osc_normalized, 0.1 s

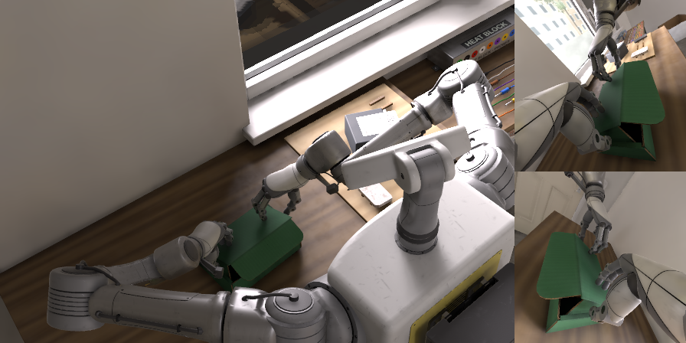R 557 -78 895, 9 16 -98, 48 86 18, 43, tips 14 22 134, 26 82 135, 7 81 135, -11 44 66. L 553 102 893, 10 -16 -98, -51 84 -19, 47, tips 14 -21 134, 25 -85 136, 7 -83 135, -11 -44 64. Base. Camera -392 584 2383, 55 -36 -75, -62 -78 -8

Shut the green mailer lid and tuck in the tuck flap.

[0.067, -0.008, 0.075, 0.009, -0.003, -0.021, -0.04, 0.000, -0.011, 0.000, 0.000, 0.006, 0.003, 0.000, 0.000, 0.000, 0.000, -0.003, 0.019, 0.067, 0.016, 0.076, -0.008, -0.002, 0.021, -0.05, 0.000, 0.000, 0.000, 0.000, -0.007, 0.000, 0.000, -0.008, 0.001, 0.000, 0.000, 0.000, 0.000, 0.000, 0.000]
